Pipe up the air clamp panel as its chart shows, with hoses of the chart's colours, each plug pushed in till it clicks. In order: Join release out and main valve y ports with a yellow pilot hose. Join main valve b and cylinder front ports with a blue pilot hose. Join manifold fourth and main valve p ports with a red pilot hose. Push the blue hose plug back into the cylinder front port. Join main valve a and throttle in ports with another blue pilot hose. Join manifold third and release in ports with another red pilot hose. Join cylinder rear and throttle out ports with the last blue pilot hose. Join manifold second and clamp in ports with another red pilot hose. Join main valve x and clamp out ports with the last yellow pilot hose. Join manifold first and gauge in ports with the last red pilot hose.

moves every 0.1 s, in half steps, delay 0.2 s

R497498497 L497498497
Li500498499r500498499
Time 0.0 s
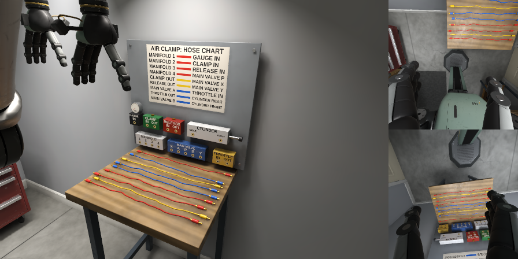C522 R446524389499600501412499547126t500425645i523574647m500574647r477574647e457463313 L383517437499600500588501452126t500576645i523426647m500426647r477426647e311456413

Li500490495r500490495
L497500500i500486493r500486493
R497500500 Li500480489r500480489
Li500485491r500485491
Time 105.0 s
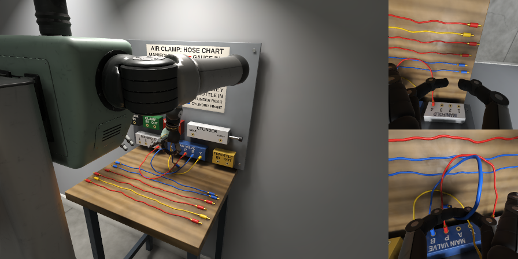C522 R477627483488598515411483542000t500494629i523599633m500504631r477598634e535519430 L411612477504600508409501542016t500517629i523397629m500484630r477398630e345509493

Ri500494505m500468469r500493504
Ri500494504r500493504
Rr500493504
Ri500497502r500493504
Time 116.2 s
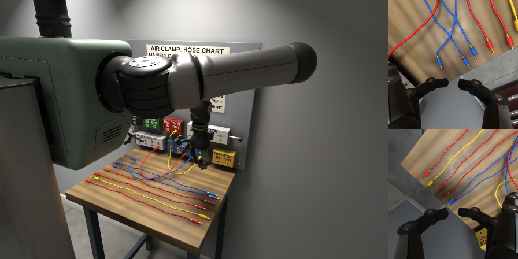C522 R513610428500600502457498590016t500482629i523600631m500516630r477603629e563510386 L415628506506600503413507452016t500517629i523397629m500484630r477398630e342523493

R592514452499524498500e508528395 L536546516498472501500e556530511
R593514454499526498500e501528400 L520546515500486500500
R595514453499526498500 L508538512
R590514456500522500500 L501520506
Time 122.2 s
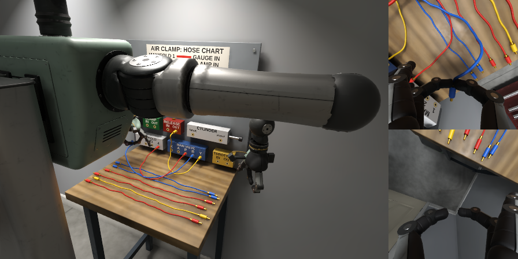C522 R558617407500600500497500600016t500482629i523600631m500516630r477603629e564522338 L432620494503600504406504466000t500510628i523422644m500493629r477415642e361519498

L530460451503554496500
L538460449504554494500r500504502
L551460445502554490500
L567468444500544487500e544484499
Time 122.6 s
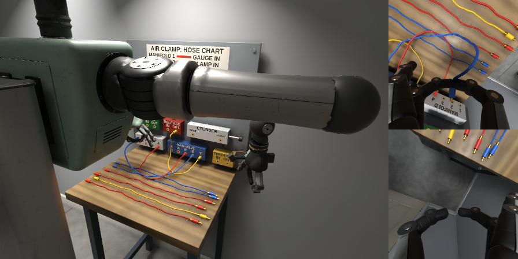C522 R558617407500600500497500600016t500482629i523600631m500516630r477603629e564523338 L438612484508600505401508508000t500510628i523423645m500493629r477419644e366513498

L582476448497530484500e551494500
L593486454493516481500e553508499
L598494458492506479500e548520499
Re501498502 L599498462492502477500e549528497
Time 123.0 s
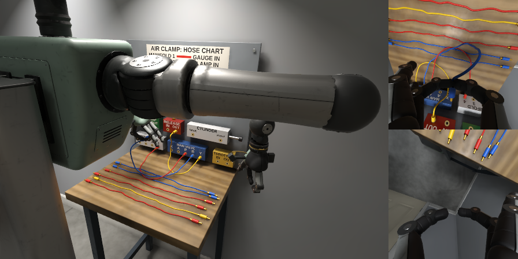C522 R558617407500600500497500600016t500482629i523600631m500516630r477603629e564522338 L453604472518598501410516539000t500510628i523423645m500493629r477421645e375510498

L599496462490500478500e546528498
L596498464490500478500e550532494
L596500464490500478500e549536492
L597498463490500478500e549538490
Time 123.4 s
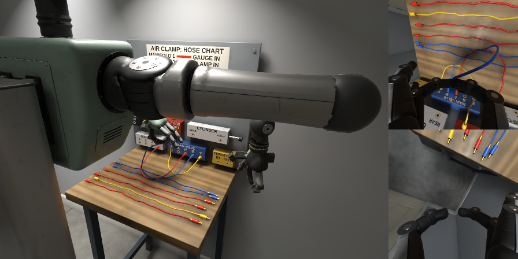C522 R558617407500600500497500600016t500482629i523600631m500516630r477603629e564522338 L476604464533594494414532540000t500510628i523423645m500493629r477421645e386515497

L597498466492498477500e548534489
L600500473492498479500e550536485
L600504486493500481500e553532482
Re502498504 L600510510494500487500
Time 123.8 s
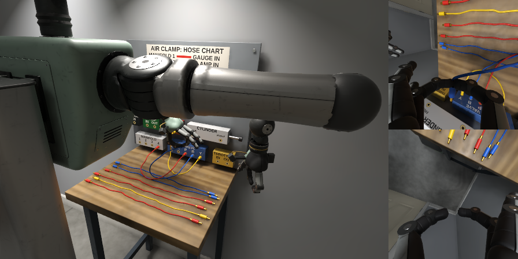C522 R558617407500600500497500600016t500482629i523600631m500516630r477603629e564522338 L498604456547587487420548537000t500510628i523423645m500493629r477421645e397522495

L595514533497500493500
L585516548
L568520554501500497500
L551512556
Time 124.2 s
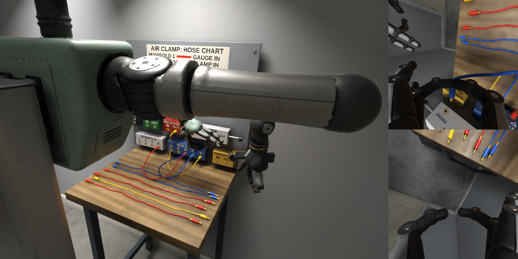C522 R558617407500600500497500600016t500482629i523600631m500516630r477603629e564522338 L520605457555582484425557535000t500510628i523423645m500493629r477421645e410527490

L535510552
L521508545
L515506537
L506502522
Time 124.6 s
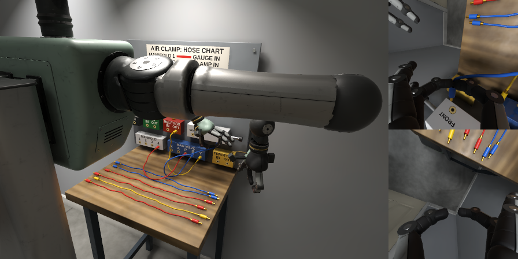C522 R558617407500600500497500600016t500482629i523600631m500516630r477603629e564522338 L533609469555582484426557535000t500510628i523423645m500493629r477421645e419530485

hold
hold
hold
L497498499
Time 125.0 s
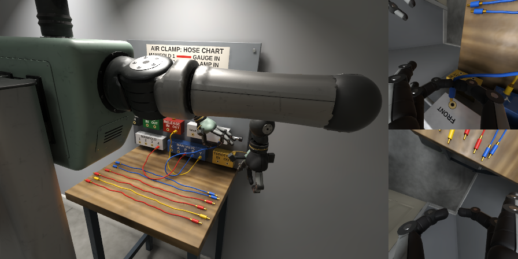C522 R558617407500600500497500600016t500482629i523600631m500516630r477603629e564522338 L535610474555582484426557535000t500510628i523423645m500493629r477421645e421530484

hold
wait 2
L494496505
L493496512
L498498514
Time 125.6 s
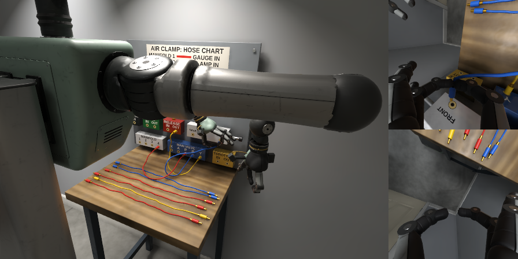C522 R558617407500600500497500600016t500482629i523600631m500516630r477603629e564522338 L536610474555582484426557535000t500510628i523423645m500493629r477421645e421530483

L503502512
L506504508
L507502510
L505498511
